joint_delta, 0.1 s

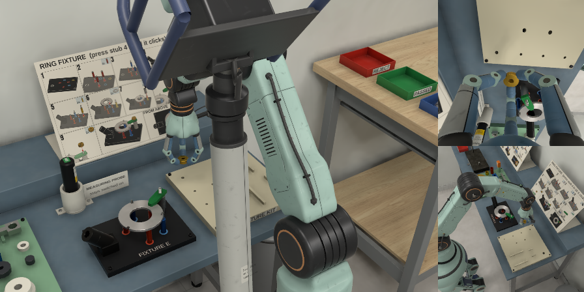R joints 1 25 96 0 51 -155, 506 -9 106, 1 0 -100, -90 44 -1, 23, tips 0 -19 146, 16 10 147, -18 10 146. Torso joints 276. Base. Camera -555 562 978, 69 -45 -57, -53 -85 2

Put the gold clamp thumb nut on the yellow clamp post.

R446467547493490441485t500513494i483490490m516491492 B500500500
